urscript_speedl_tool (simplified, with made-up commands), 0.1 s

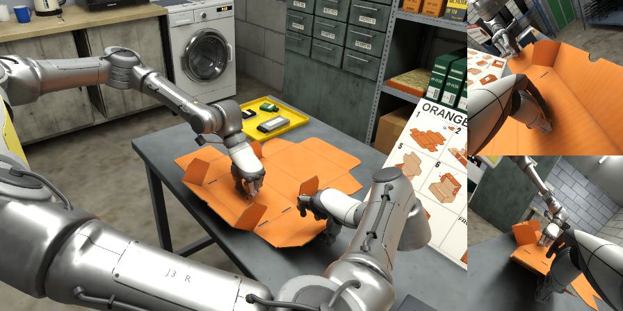R 160 605 624, -28 89 36, -54 -45 71, 28, tips 15 20 122, 17 81 123, 7 47 80, -11 43 71. L 17 666 804, 0 100 0, -61 0 80, 0, tips 19 -42 118, 21 -51 119, 8 -48 68, -12 -46 60. Base. Camera 667, -1 55 84, 100 3 0

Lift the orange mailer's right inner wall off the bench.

right: speedl(in_tool([0.005, 0.071, -0.031, 0.32, -0.03, -0.01]), a=5)
right: rq_move(190)
right: set_thumb([0.000, 0.000, 0.000])
right: set_index([0.000, 0.000, 0.000])
right: set_middle([0.000, 0.000, 0.000])
right: set_ring([0.000, 0.000, 0.000])
left: speedl(in_tool([0.000, 0.000, 0.000, 0.00, 0.00, 0.00]), a=5)
left: rq_move(255)
left: set_thumb([0.000, 0.000, 0.000])
left: set_index([0.000, 0.000, 0.000])
left: set_middle([0.000, 0.000, 0.000])
left: set_ring([0.000, 0.000, 0.000])
set_base([0.000, 0.000, 0.00])
